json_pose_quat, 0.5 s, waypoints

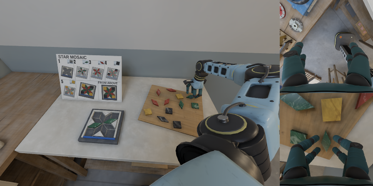R 308 -678 898, 0 0 -100, 84 -54 0, 32, tips 19 -25 131, 19 24 131, -19 24 131, -19 -24 131. L 353 440 1159, 0 0 -100, 0 -100 0, 112, tips 19 66 131, 19 -66 131, -19 -66 131, -19 66 131. Base. Head -40 44. Camera 115 -53 1442, 55 -46 -70, -64 -77 0
{"right": {"position": [0.308, -0.678, 0.898], "rotation": [0.000, -0.877, -0.481, 0.002], "gripper": 0.032, "thumb": [0.019, -0.025, 0.131], "index": [0.019, 0.024, 0.131], "middle": [-0.019, 0.024, 0.131], "ring": [-0.019, -0.024, 0.131]}, "left": {"position": [0.353, 0.440, 1.159], "rotation": [0.000, -1.000, 0.000, 0.001], "gripper": 0.112, "thumb": [0.019, 0.066, 0.131], "index": [0.019, -0.066, 0.131], "middle": [-0.019, -0.066, 0.131], "ring": [-0.019, 0.066, 0.131]}, "base": [0.000, 0.000, 0.000], "head": [-0.693, 0.769]}

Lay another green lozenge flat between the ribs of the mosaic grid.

{"right": {"position": [0.305, -0.681, 0.888], "rotation": [0.001, -0.870, -0.493, 0.002], "gripper": 0.021, "thumb": [0.019, -0.017, 0.131], "index": [0.019, 0.018, 0.131], "middle": [-0.019, 0.018, 0.131], "ring": [-0.019, -0.018, 0.131]}}
